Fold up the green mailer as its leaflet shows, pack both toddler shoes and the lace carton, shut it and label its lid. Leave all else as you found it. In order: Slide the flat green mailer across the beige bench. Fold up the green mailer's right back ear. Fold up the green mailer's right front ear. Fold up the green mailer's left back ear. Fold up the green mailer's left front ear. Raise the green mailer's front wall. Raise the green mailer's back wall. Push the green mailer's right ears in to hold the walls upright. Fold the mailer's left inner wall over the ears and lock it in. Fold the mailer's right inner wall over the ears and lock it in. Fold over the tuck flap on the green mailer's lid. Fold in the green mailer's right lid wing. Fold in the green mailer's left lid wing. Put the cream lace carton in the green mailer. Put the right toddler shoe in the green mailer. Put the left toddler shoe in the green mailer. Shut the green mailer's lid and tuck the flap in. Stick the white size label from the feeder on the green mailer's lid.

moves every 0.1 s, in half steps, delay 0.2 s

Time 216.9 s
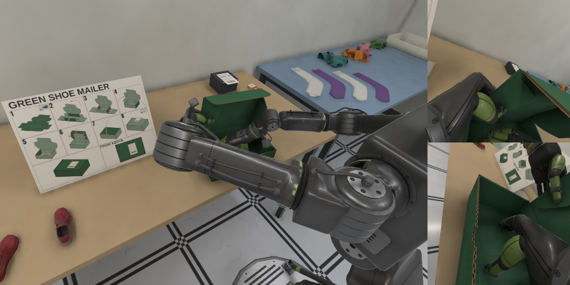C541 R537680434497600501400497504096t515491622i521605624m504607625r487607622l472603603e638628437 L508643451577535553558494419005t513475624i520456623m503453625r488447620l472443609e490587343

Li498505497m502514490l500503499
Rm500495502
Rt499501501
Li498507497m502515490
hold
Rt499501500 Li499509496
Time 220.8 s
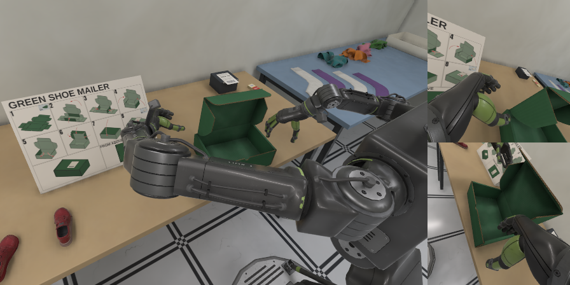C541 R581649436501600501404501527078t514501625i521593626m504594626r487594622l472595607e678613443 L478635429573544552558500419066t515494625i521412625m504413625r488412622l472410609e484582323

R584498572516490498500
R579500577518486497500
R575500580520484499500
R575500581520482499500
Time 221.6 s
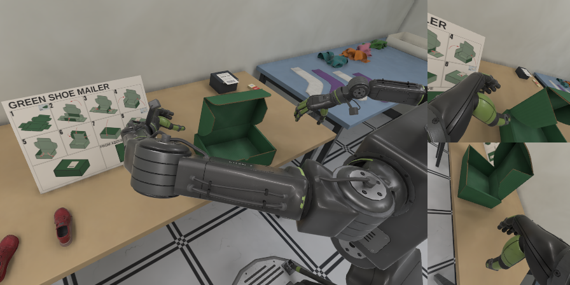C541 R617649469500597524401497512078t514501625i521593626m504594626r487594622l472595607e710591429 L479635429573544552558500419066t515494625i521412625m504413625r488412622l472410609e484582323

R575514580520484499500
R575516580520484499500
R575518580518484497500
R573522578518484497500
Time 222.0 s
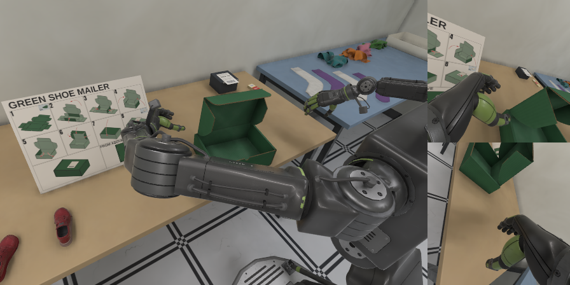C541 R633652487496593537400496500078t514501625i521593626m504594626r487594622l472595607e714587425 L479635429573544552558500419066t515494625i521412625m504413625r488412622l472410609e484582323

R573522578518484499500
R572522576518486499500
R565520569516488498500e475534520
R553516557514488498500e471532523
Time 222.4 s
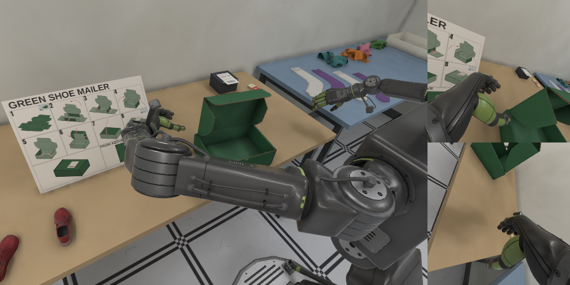C541 R649657506492587548401498488078t514501625i521593626m504594626r487594622l472595607e712590427 L479635429573544552558500419066t515494625i521412625m504413625r488412622l472410609e484582323

R531506532
R511500508
hold
hold
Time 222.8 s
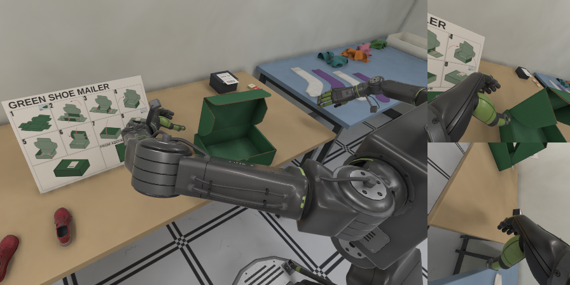C541 R660661518488583554402499480078t514501625i521593626m504594626r487594622l472595607e707597431 L479635429573544552558500419066t515494625i521412625m504413625r488412622l472410609e484582323

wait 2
L499498496
R499498496 L499496496
R501498496
hold
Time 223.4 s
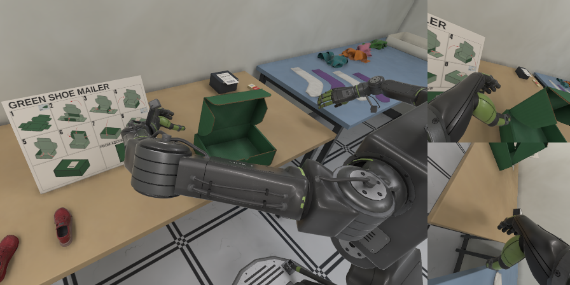C541 R660661518489583555402500481078t514501625i521593626m504594626r487594622l472595607e707597431 L479635429573544552558500419066t515494625i521412625m504413625r488412622l472410609e484582323

hold
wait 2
L502500500502498502500
L504504501503496504500
L509506505505496505500
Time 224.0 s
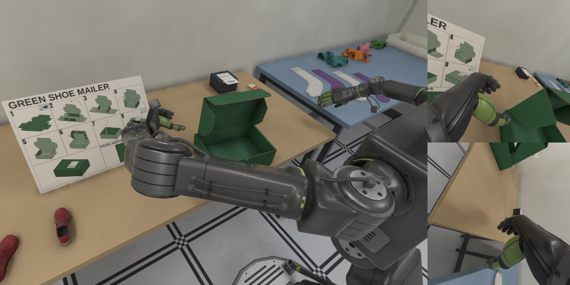C541 R660661518489583555402500481078t514501625i521593626m504594626r487594622l472595607e707597431 L479635429573544552558500419066t515494625i521412625m504413625r488412622l472410609e484582323

L511508508507494507500
L512512510508492511500
L513514508508490515500
L513516506507488517500
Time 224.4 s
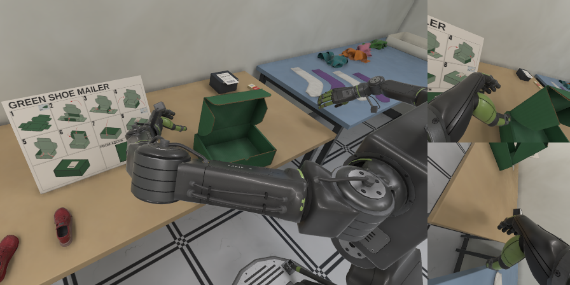C541 R660661518489583555402500481078t514501625i521593626m504594626r487594622l472595607e707597431 L480637431569545556561505421066t515494625i521412625m504413625r488412622l472410609e484584322

L512516502503486520500
L512516496499486520500
L510516488495486523500
L507516481490488526500
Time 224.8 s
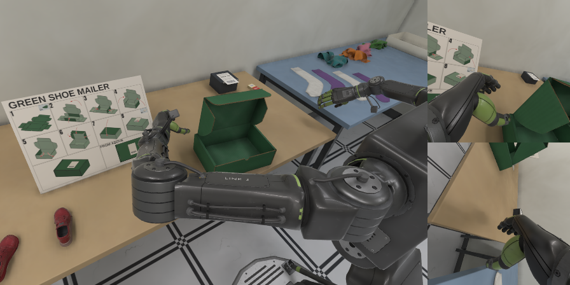C541 R660661518489583555402500481078t514501625i521593626m504594626r487594622l472595607e707597431 L482641433558551564566516427066t515494625i521412625m504413625r488412622l472410609e484592317

L508516471484492527500e507530465
L508514460480496527500e508530460
L510514450476500530500e510528458
L510508444472506531500e510522458
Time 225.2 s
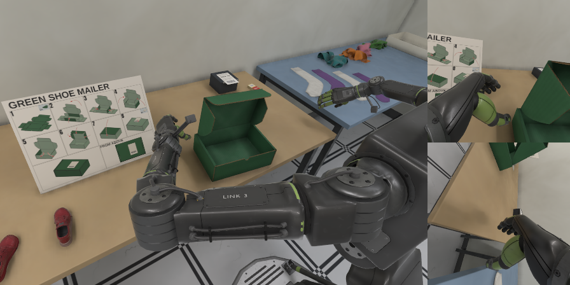C541 R660661518489583555402500481078t514501625i521593626m504594626r487594622l472595607e707596431 L484645429541565563569523431066t515494625i521412625m504413625r488412622l472410609e485599310

L511506438470510529500e510516458
L514504431470514529500e510512460
L513500427470518529500e510508462
L513498427468522527500e510508462
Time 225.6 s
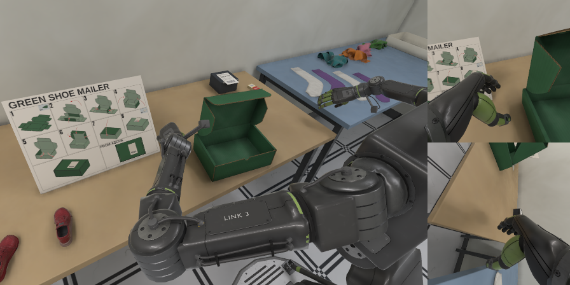C541 R660661518489583555402500481078t514501625i521593626m504594626r487594622l472595607e707597431 L486649417527584547561522424066t515494625i521412625m504413625r488412622l472410609e488604300

L515496429469524523500e509504468
L514494433473524520500e508498471
L513492437475524520500e508500474
L512492446478522517500e507500479
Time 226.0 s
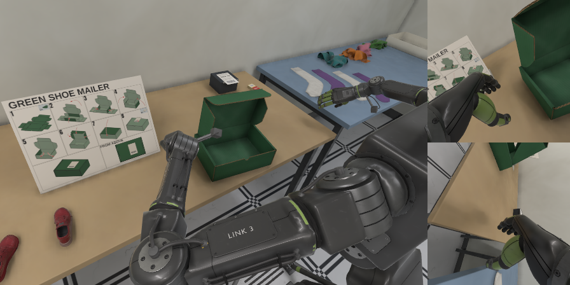C541 R660661518489583555402500481078t514501625i521593626m504594626r487594622l472595607e707597431 L489650401514597522545514412066t515494625i521412625m504413625r488412622l472410609e490606292

L511492454482518513500e505500483
L507492465485514510500e502496488
L504494475491510505500e501496496
L502496488e502502498
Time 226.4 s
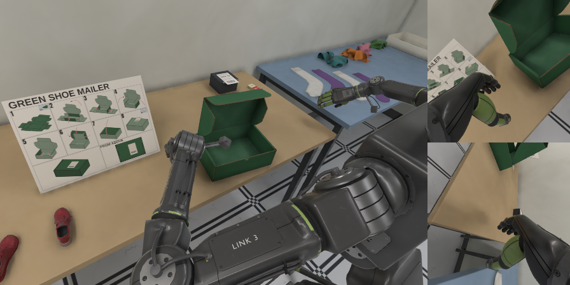C541 R660661518489583555402500481078t514501625i521593626m504594626r487594622l472595607e707597431 L491648388503600505529504404066t515494625i521412625m504413625r488412622l472410609e491605286

L501498494498502500500
hold
R500496498
hold
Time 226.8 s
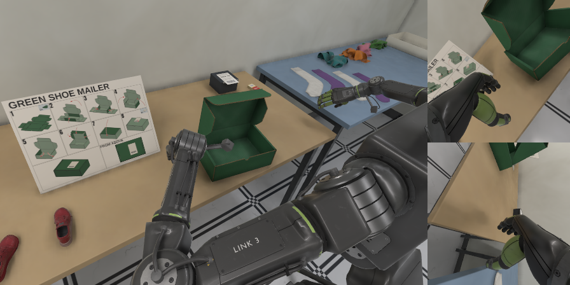C541 R660661518489583555402500481078t514501625i521593626m504594626r487594622l472595607e707597431 L492648385500600500525500403066t515494625i521412625m504413625r488412622l472410609e492605285

B501498502
B503492511
B508481525
B513469539
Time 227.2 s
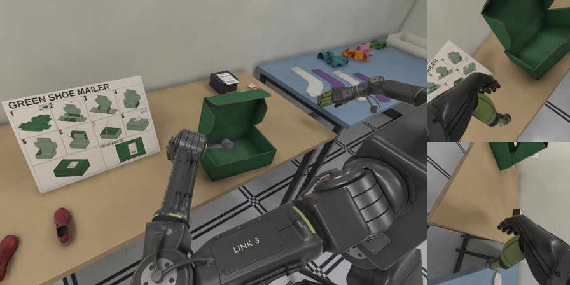C541 R659660519489583555402500480078t514501625i521593626m504594626r487594622l472595607e707597431 L492648385500600500525500403066t515494625i521412625m504413625r488412622l472410609e492605285

B518460551
L505498509 B522452561
B524447568
B526444572
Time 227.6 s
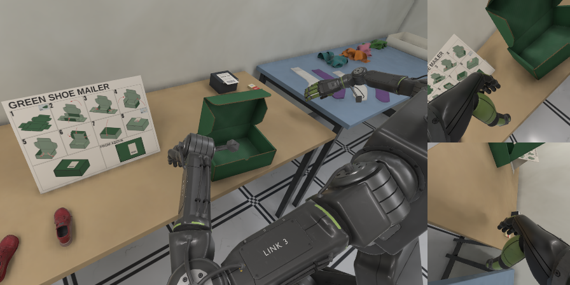C541 R643660536482583553405500468078t514501625i521593626m504594626r487594622l472595607e703597452 L494648381500600500537500407066t515494625i521412625m504413625r488412622l472410609e505605284

B527444573
B526446570
B523451565
B520457557
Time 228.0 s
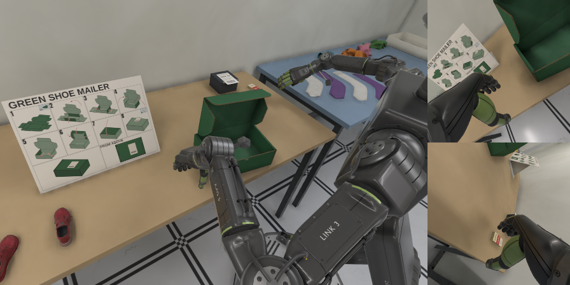C541 R612661562471583548415500448078t514501625i521593626m504594626r487594622l472595607e688597491 L500648379500600500556500417066t515494625i521412625m504413625r488412622l472410609e530605285

B516464547
B511474533
B506485519
hold
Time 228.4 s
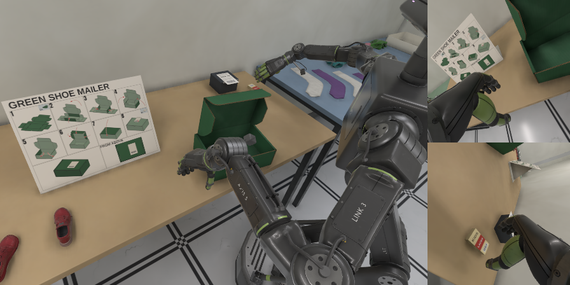C541 R584661576464583542424500435078t514501625i521593626m504594626r487594622l472595607e670597521 L503648377500600500569500428066t515494625i521412625m504413625r488412622l472410609e551605290

hold
hold
hold
hold
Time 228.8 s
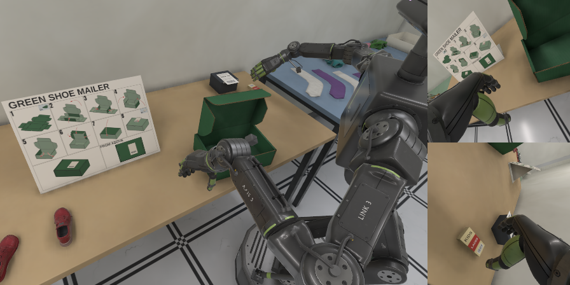C541 R581660577463583542425500433078t514501625i521593626m504594626r487594622l472595607e666596526 L504648376500600500570500429066t515494625i521412625m504413625r488412622l472410609e555605291

hold
hold
hold
hold
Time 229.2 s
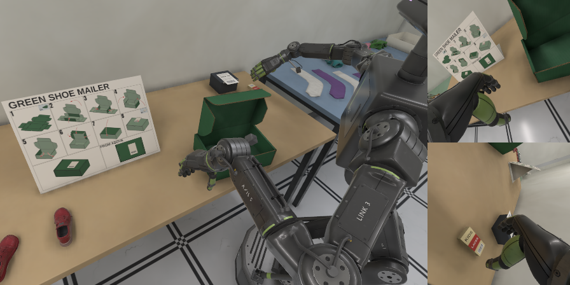C541 R581661577463583541425500433078t514501625i521593626m504594626r487594622l472595607e666597526 L504648377500600500570500429066t515494625i521412625m504413625r488412622l472410609e554605291

hold
R504524501t501504500i500497500m500495500r500496500l500496502
R507552503500502500500
R507566503r500496500
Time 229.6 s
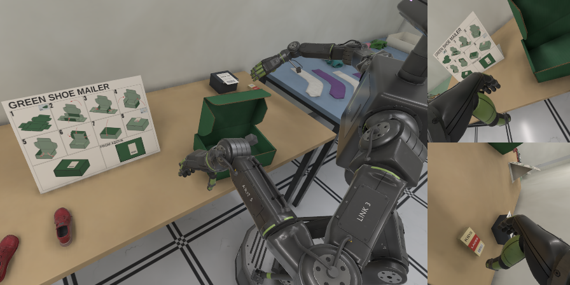C541 R581661577463583542425500433078t514501625i521593626m504594626r487594622l472595607e666597526 L504648377500600500570500429066t515494625i521412625m504413625r488412622l472410609e554605291

R504566501t500504500i500497500m500495500r500496500l500495501
R504556499t500504500m500495500r500496500l500493501
R502540498t500504500i500497500m500495500r500496500
R502520498t500504500i500497500m500495500r500495500l500495500
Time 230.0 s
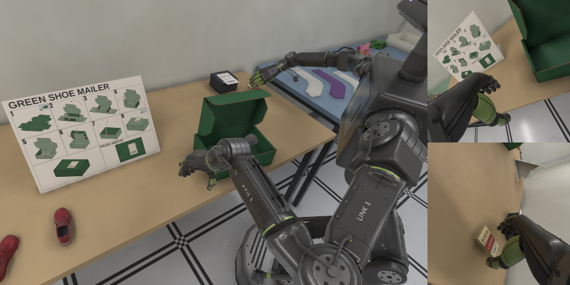C541 R582676578463583541425500434068t515506625i521589626m504587626r487589622l472589609e662604525 L504648377500600500570500429066t515494625i521412625m504413625r488412622l472410609e554605291

Rt500504500i500497500m500495500r500495500l500496500
Rt500504500i500497500m500495500r500495500l500496500
Rt500504500i500497500m500494500r500495500l500496500
Rt500504500i500497500m500494500r500495500l500496500
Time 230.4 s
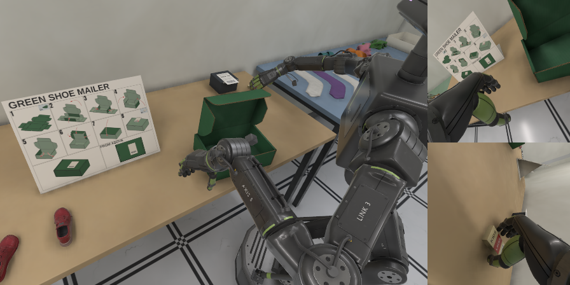C541 R582680578463583542425500434058t515510625i521586626m504581626r487583622l472582609e660608524 L504648377500600500570500429066t515494625i521412625m504413625r488412622l472410609e554605291

Rt500504500i500496500m500494500r500495500l500496500
Rt500504500i500496500m500494500r500494500l500496500
Rt500504500i500496500m500494500r500494500l500495500
Rt500504500i500495500m500494500r500494500l500495500
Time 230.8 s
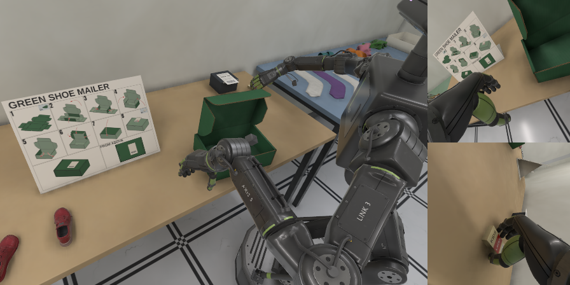C541 R582680578463583542425500434048t515515625i521582626m504574626r487577622l472577609e660608524 L504648377500600500570500429066t515494625i521412625m504413625r488412622l472410609e554605291

Rt500504500i500495500m500494500r500494500l500495500
Rt499500500i500494500m500499500r500494500l500495500
Ri500494500m500500499r500494500l500495500
Ri500493500r500494500l501495500
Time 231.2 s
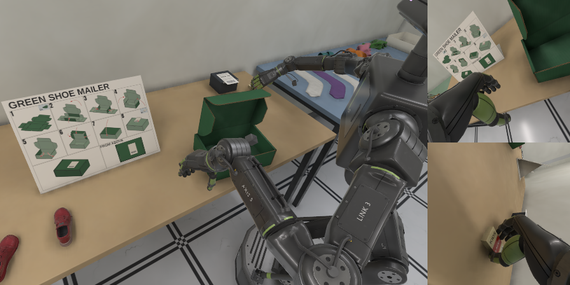C541 R582680578463583542425500434040t515517625i521576626m504569626r487569622l472571609e660608524 L504648377500600500570500429066t515494625i521412625m504413625r488412622l472410609e554605291

Ri500493499r500494500l501494500
R502492498i500493500r500494500l500494500
R502464498t501504500i500498500r500500499l500500499
R500430498t501510499i500498500m500498500l500502500
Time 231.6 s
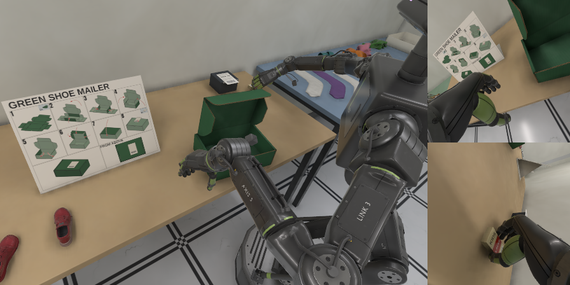C541 R582680578463583542425500434038t514516625i521569626m504569625r487562622l473564609e660608524 L504648377500600500570500429066t515494625i521412625m504413625r488412622l472410609e554605291

R499406496t501514498i500496498r500503500
R497400490500498500500t501511498m500498499
R482410472500490500500t501510498i500490498m500496499r500499500l500498500
R464428451500482500500t501509499r500498500
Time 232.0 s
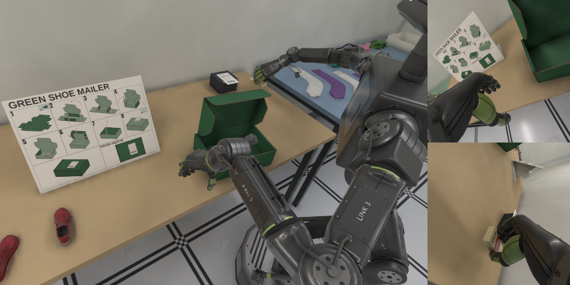C541 R582665578463583542425500434035t515520624i521570626m504568625r487563621l472565609e665601525 L504648377500600500570500429066t515494625i521412625m504413625r488412622l472410609e554605291

R450456435500476500500e492488503
R442478426500474502500t501510499e481500505
R439492418498472502500
R439496418500470500500
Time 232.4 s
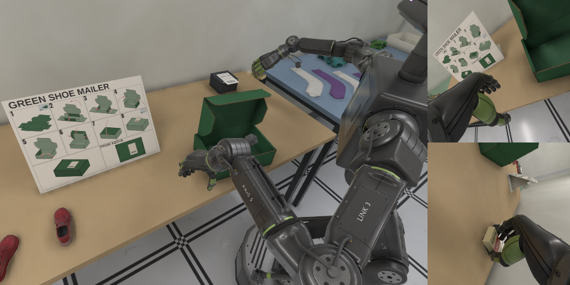C541 R573652567458583537435500424034t514519625i522569626m504566625r487561622l472563609e666595526 L504648377500600500570500429066t515494625i521412625m504413625r488412622l472410609e554605291

R439496418500470500500
R439494420500470500500
R439496420498470500500
R441496422498472500500e445516500
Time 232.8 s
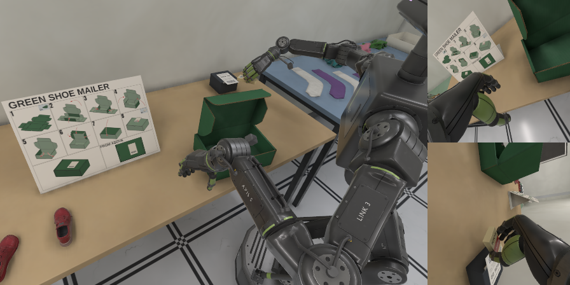C541 R559652549451583526453500412034t514519625i522569626m504566625r487561622l472563609e659598527 L504648377500600500570500429066t515494625i521412625m504413625r488412622l472410609e554605291

R447496429500474500500
R457496444500480502500
R477498467500488502500t502511498i499492498m500499500
hold
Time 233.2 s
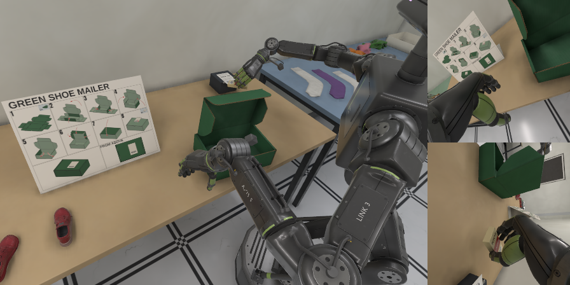C541 R547651533446583516472500404034t514519625i522569626m504566625r487561622l472563609e648602527 L504648377500600500570500429066t515494625i521412625m504413625r488412622l472410609e554605291

hold
hold
R502498500
hold
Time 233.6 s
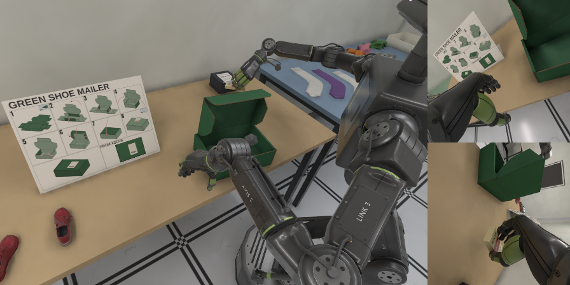C541 R545651530445583514475500403034t515519624i521569626m504567625r487561622l472563609e645604526 L504648377500600500570500429066t515494625i521412625m504413625r488412622l472410609e554605291

B500502499
B499506494
B498513488
B497521482
B496528476
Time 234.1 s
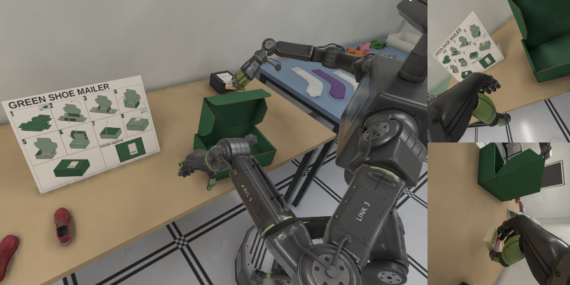C541 R545651530445583514475500403034t515519624i521569626m504567625r487561622l472563609e646604525 L503648377500600500570500429066t515494625i521412625m504413625r488412622l472410609e553605291

B495534470
B494540465
B493546460
B493551456
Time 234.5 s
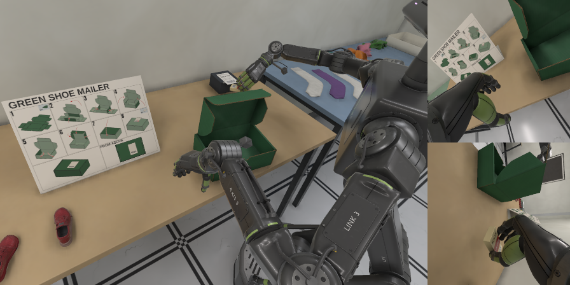C541 R552651525446583518468500405034t515519624i521569626m504567625r487561622l472563609e651604513 L499648375500600500565500424066t515494625i521412625m504413625r488412622l472410609e543605285

B493555452
B493559448
B493563445
B492566443
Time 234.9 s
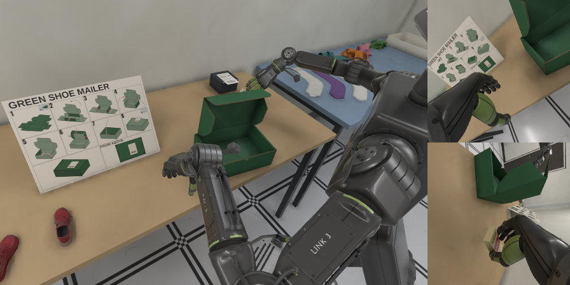C541 R563651514449583525456500410034t515519624i521569626m504567625r487561622l472563609e660604489 L491648372500600500554500416066t515494625i521412625m504413625r488412622l472410609e522605278

B492567442
B492568441
B492568441
B492568441
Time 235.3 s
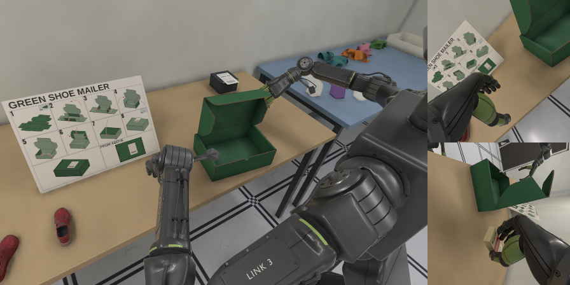C541 R574651497454583533441500419034t515519624i521569626m504567625r487561622l472563609e665604457 L479648370500600500539500408066t515494625i521412625m504413625r488412622l472410609e494605272

B493566442
B493565443
B492562445
B492559449
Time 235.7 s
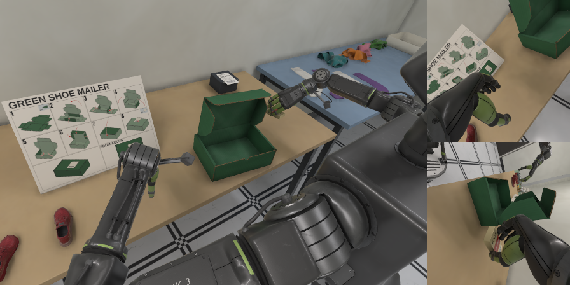C541 R583651478461582541428500431034t515519624i521569626m504567625r487561622l472563609e665604422 L466648370500600500522500402066t515494625i521412625m504413625r488412622l472410609e464605271

B493555452
B494549457
B494544461
B495539466
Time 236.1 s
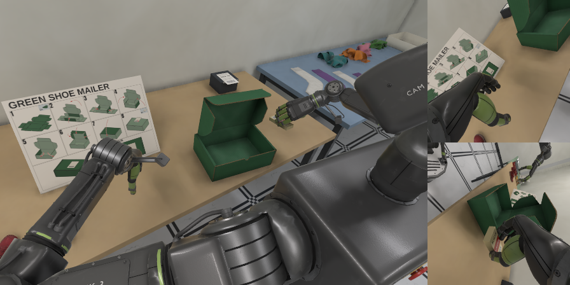C541 R587651461468582547418500443034t515519624i521569626m504567625r487561622l472563609e660604392 L455648372500600500506500400066t515494625i521412625m504413625r488412622l472410609e438605275

B495533471
B496526477
B497519484
B498512490
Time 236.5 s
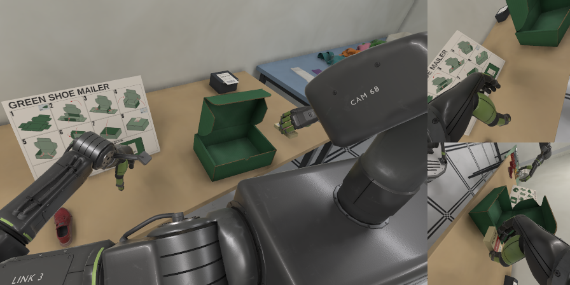C541 R589651449473583550412500452034t515519624i521569626m504567625r487561622l472563609e655604373 L448648375500600500496500400066t515494625i521412625m504413625r488412622l472410609e421605280

hold
hold
hold
hold
